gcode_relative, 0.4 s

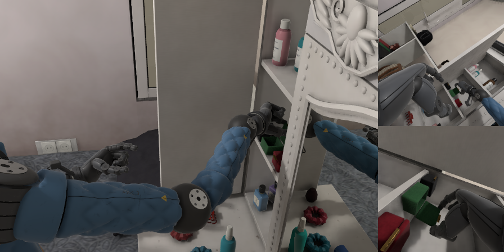R 770 -443 370, 65 -68 -34, 74 67 7, 29, tips 21 16 124, 26 76 125, 6 45 63, -14 43 56. L 453 -105 301, 31 -93 17, -94 -33 -11, 39, tips 17 -8 123, 27 -84 125, 6 -43 75, -13 -40 67. Camera -149 -696 948, 71 46 -54, 55 -84 1

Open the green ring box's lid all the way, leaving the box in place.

T1 G91 G1 X0.6 Y-0.6 Z-1.8 A0.0 B0.0 C0.0 S13.7
T1 M100 (thumb) -1.1 -4.9 3.0
T1 M100 (index) 0.0 3.9 3.0
T2 G91 G1 X0.0 Y0.0 Z0.0 A0.0 B0.0 C0.0 S38.9
